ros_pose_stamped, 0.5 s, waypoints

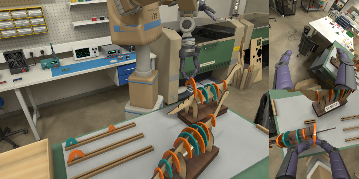R 342 -326 247, 16 -31 -94, -84 -53 3, 0, tips 0 -8 145, 0 8 146. L 425 294 437, 78 -35 -52, -12 -90 43, 126, tips 0 75 146, 0 -74 147. Base. Camera 381 -1117 619, -33 81 -49, 94 35 -6
right_pose: {position: {x: 0.3419, y: -0.3265, z: 0.2473}, orientation: {x: 0.863, y: -0.473, z: 0.148, w: 0.097}}
right_gripper: {position: 0.0000}
right_thumb: {thumb_x: 0.0000, thumb_y: -0.0075, thumb_z: 0.1447}
right_index: {index_x: 0.0000, index_y: 0.0084, index_z: 0.1455}
left_pose: {position: {x: 0.4248, y: 0.2937, z: 0.4373}, orientation: {x: 0.871, y: 0.043, z: 0.435, w: 0.224}}
left_gripper: {position: 0.1261}
left_thumb: {thumb_x: 0.0000, thumb_y: 0.0746, thumb_z: 0.1460}
left_index: {index_x: 0.0000, index_y: -0.0741, index_z: 0.1465}
base: {forward: 0.0000, left: 0.0000, turn_left: 0.000}

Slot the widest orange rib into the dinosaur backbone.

right_pose: {position: {x: 0.4025, y: -0.2612, z: 0.2431}, orientation: {x: 0.908, y: -0.354, z: 0.202, w: 0.095}}
right_thumb: {thumb_x: 0.0000, thumb_y: 0.0139, thumb_z: 0.1319}
right_index: {index_x: 0.0000, index_y: -0.0241, index_z: 0.1239}
left_pose: {position: {x: 0.4248, y: 0.2936, z: 0.4374}, orientation: {x: 0.871, y: 0.043, z: 0.436, w: 0.224}}
base: {forward: -0.0004, left: 0.0004, turn_left: 0.001}
